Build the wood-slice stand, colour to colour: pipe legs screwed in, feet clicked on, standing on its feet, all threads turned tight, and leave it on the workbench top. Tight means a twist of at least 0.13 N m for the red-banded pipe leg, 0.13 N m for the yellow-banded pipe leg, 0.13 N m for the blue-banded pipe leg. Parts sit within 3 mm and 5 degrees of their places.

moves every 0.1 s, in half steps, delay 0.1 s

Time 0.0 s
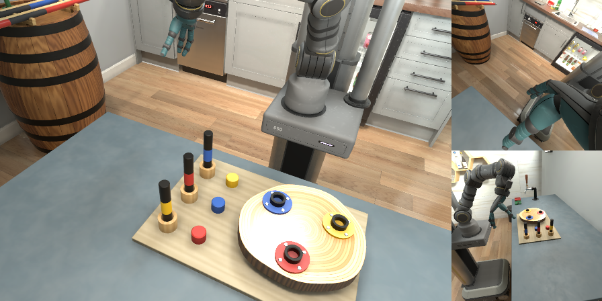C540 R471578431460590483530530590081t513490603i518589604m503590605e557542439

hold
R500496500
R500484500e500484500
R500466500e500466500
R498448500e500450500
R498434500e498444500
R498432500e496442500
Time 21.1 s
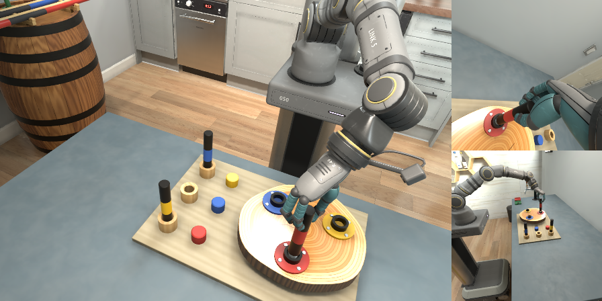C540 R536599326500600500406500466014t514524604i520551605m505551604e566537416

hold
hold
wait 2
Rt501511497i499495499m500495499
R500498500500496500500t500505499i499498499m500498499
R498498500500472500500t500499500i500500499m500500499
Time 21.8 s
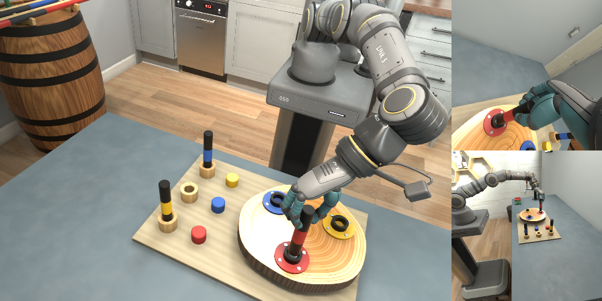C540 R536599326500600500401500486015t514525604i520552605m505552605e568548411

R498500500500442500500i500501500m500501500
R500500502500416498500t500498500i500502500m500502500e475396553
R500500502500396498500t500498500i500503500m500502500
R500498502500382498500t500495500i500505500m500505500
R500498502500374500500t500493500i500507500m500507500
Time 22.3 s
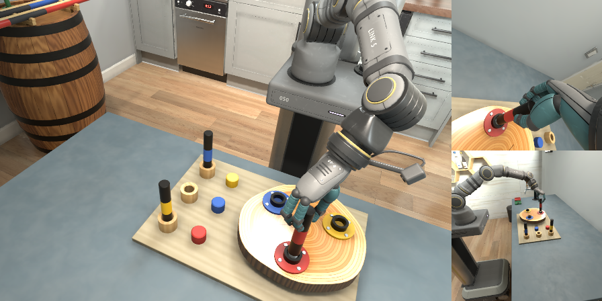C540 R536599326500600500413500450019t514523604i520554605m505555605e565535418

R500498502500372500500t499495500
R500500502498372500500i500504500m500504500
R498498500498372498500
R496494500498370498500
R494492497496372498500t500505500i500496500m500496500
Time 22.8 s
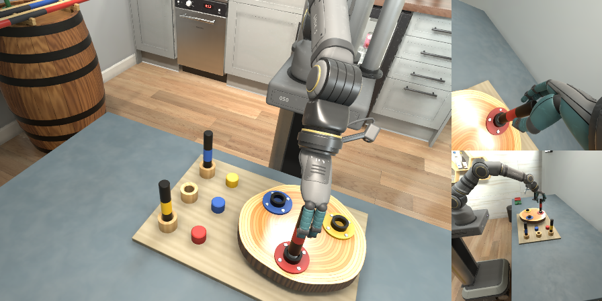C540 R537600327499600502482502402033t513517604i520562605m505562605e546530427

R492490499496378498500i500491500m500490500
R492494499499388496500t500505500i500491500
R494500503499420496500t500504500i500496500m500495500
Rt500504500i499497500m500498500
R498504504t500503500i499500500
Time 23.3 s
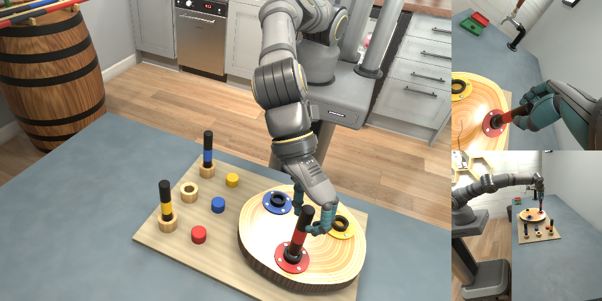C540 R536598326500600500558500419020t513521604i520553605m505553605e535550422

R498500502500496500500t500507498i499498499m500497498
Rt501512496i499495498m500494497
R500500500500506500500
R500498500500534500500t500512497i499494499m499493498
R500498500500568500500t500512497
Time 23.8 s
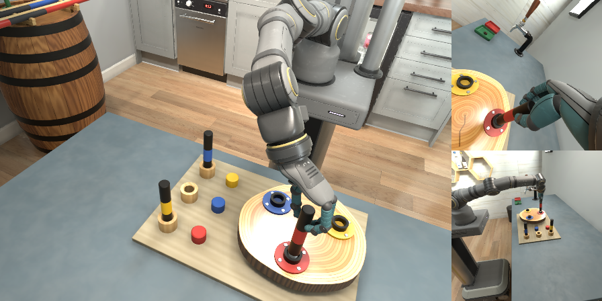C540 R536599326500600500564500423015t513525604i519552604m506552604e536552420

R500498502500598500500e498398552
R500502502500616500500t501513496
R500502502500624500500t501514496i500494499m500493498
R500502502500628500500
R498500502498630500500
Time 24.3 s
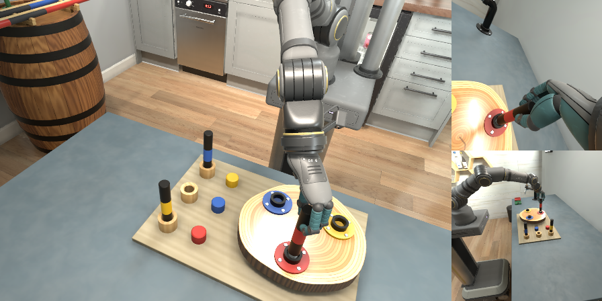C540 R536599326500600501509501400014t512524604i519551605m505551605e538535428

R498500502498630500500
R498498502498630502500e608510457
R498498500500630502500t503512496i498494497m500491496
R498498500500624502500
R500498500500614502500
